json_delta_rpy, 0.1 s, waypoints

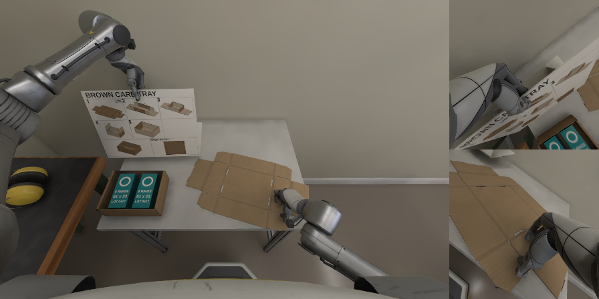R 392 -214 7, -4 14 -99, 98 18 -2, 27, tips 15 21 122, 17 80 124, 6 47 80, -11 43 71. L 719 330 301, -50 -4 -87, -86 9 49, 0, tips 17 -39 133, 25 -53 135, 6 -52 134, -11 -50 130. Base. Head 0 52. Camera 130 2 731, 61 0 -79, 0 -100 0

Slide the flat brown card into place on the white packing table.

{"right": {"position": {"x": -15.3, "y": -38.0, "z": -6.4}, "rotation": {"roll": -0.3, "pitch": 1.0, "yaw": -0.3}, "thumb": {"thumb_x": 0.3, "thumb_y": 0.7, "thumb_z": 0.2}, "index": {"index_x": -1.8, "index_y": 1.5, "index_z": 2.0}, "middle": {"middle_x": 0.0, "middle_y": -0.1, "middle_z": -0.7}, "ring": {"ring_x": 0.0, "ring_y": 0.0, "ring_z": -0.7}}, "left": {"position": {"x": -2.7, "y": -0.8, "z": -14.5}, "rotation": {"roll": 0.5, "pitch": 0.3, "yaw": 0.4}, "thumb": {"thumb_x": -5.0, "thumb_y": -29.0, "thumb_z": -13.0}, "index": {"index_x": -4.8, "index_y": 17.8, "index_z": -8.4}, "middle": {"middle_x": 0.2, "middle_y": 4.5, "middle_z": -2.3}, "ring": {"ring_x": -0.2, "ring_y": 3.4, "ring_z": -2.0}}, "base": {"forward": 0.7, "left": 0.4, "turn_left": 0.0}, "head": {"pan": 0.4, "tilt": 0.0}}
